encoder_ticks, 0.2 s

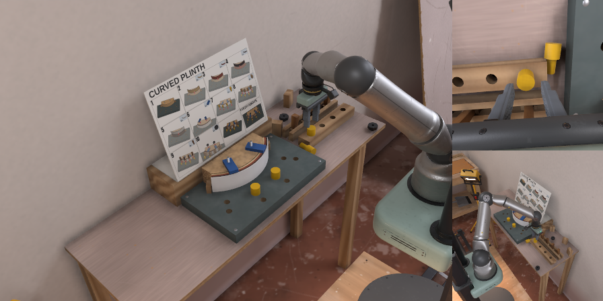R joints 123 -46 105 114 52 63 -42, 493 18 946, 0 1 -100, 0 100 1, 38. Torso joints 506. Base. Camera -337 1166 1958, 58 -52 -63, -71 -70 -7
3453,1520,3245,3343,2637,2769,1570,38,506,0,0,2048

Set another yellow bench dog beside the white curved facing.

3456,1519,3245,3344,2638,2766,1566,38,506,0,0,2048
